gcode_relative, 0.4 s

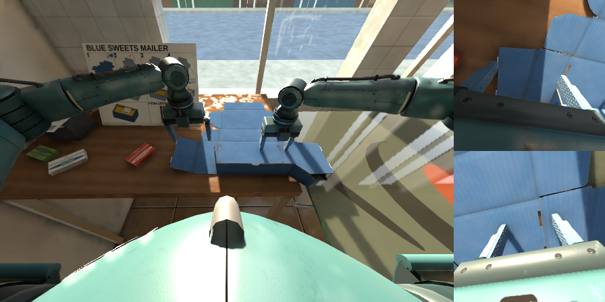R 480 -171 15, 2 0 -100, 0 -100 0, 79. L 487 121 59, -1 -4 -100, -1 -100 4, 110. Base. Head 0 49. Camera 105 0 419, 66 0 -75, 0 -100 0

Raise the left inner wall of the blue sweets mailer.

T1 G91 G1 X0.0 Y0.0 Z0.0 A0.0 B0.0 C0.0 S79.0
T2 G91 G1 X-0.6 Y1.6 Z-34.3
